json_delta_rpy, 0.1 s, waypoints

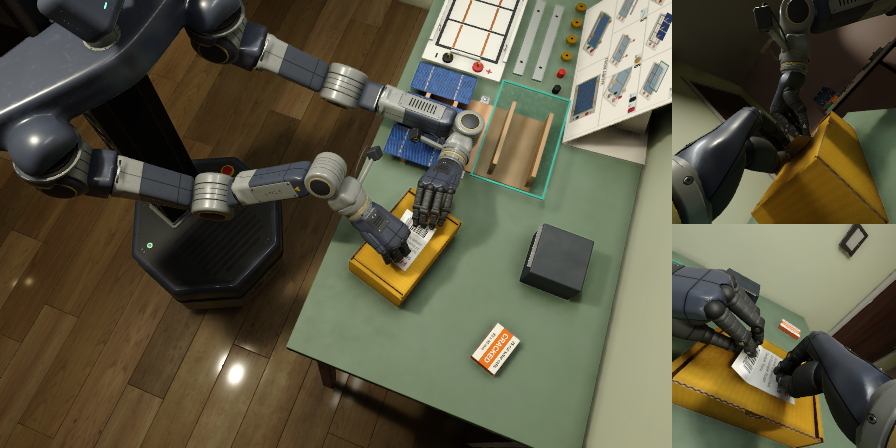R 644 138 884, 27 12 -96, 96 0 27, 0, tips 13 41 123, 22 49 125, 4 50 125, -13 51 121, -28 53 109. L 647 206 892, 34 -77 -54, 5 59 -81, 0, tips 14 -40 124, 21 -53 125, 4 -52 124, -13 -49 121, -27 -51 109. Base. Camera 804 -241 1967, -25 28 -93, 76 65 -1

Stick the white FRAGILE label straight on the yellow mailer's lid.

{"right": {"position": {"x": 0.0, "y": 0.0, "z": -20.0}, "rotation": {"roll": -0.3, "pitch": 0.8, "yaw": 0.3}, "thumb": {"thumb_x": 3.0, "thumb_y": 17.5, "thumb_z": -7.2}, "index": {"index_x": -0.9, "index_y": -7.1, "index_z": -4.0}, "middle": {"middle_x": 0.0, "middle_y": -5.0, "middle_z": -2.0}, "ring": {"ring_x": 0.0, "ring_y": -0.1, "ring_z": 0.0}, "little": {"little_x": 0.1, "little_y": 0.0, "little_z": 0.0}}, "left": {"position": {"x": 1.3, "y": -1.5, "z": 2.0}, "rotation": {"roll": 0.2, "pitch": 0.1, "yaw": 0.0}, "thumb": {"thumb_x": 0.7, "thumb_y": 0.5, "thumb_z": 0.1}, "index": {"index_x": 0.0, "index_y": -1.5, "index_z": -0.2}, "middle": {"middle_x": 0.0, "middle_y": -0.8, "middle_z": -0.1}, "ring": {"ring_x": -0.1, "ring_y": -0.5, "ring_z": -0.8}, "little": {"little_x": -0.9, "little_y": -0.9, "little_z": 0.0}}, "base": {"forward": -0.1, "left": -0.4, "turn_left": 0.0}}
